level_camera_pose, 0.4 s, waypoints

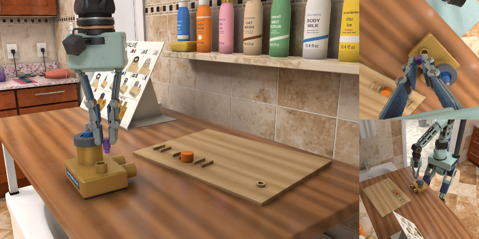R -142 184 622, 1 100 1, -100 1 -4, 13. Base. Camera 302, 0 25 97, 100 2 0
R465546405501600501400501496013 B500500500

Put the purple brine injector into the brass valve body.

R461548406501600501400501497008 B499500501
